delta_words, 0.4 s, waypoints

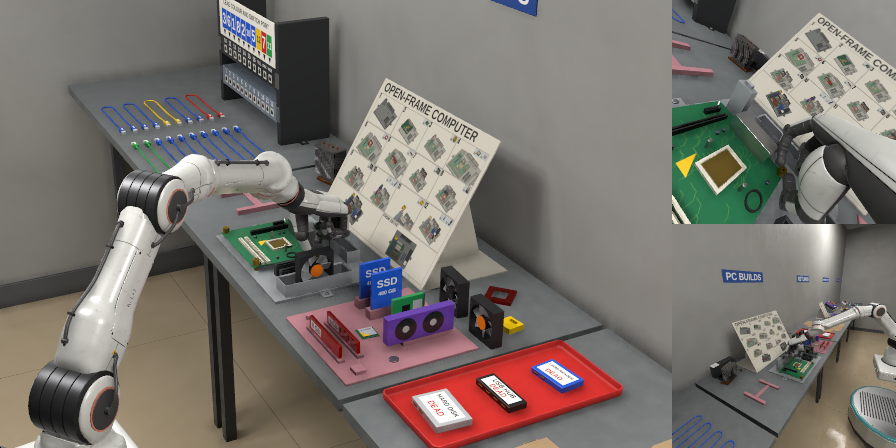R -37 1063 2143, 10 99 9, 71 -14 69, 0, tips 13 53 154, 37 75 156, 9 63 99, -14 58 89, -31 58 80. Base. Camera 1888, 0 42 91, 100 0 0

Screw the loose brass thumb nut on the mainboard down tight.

R right 0 tipaway 0t510507498i494492496m500500499r500500499l501500499
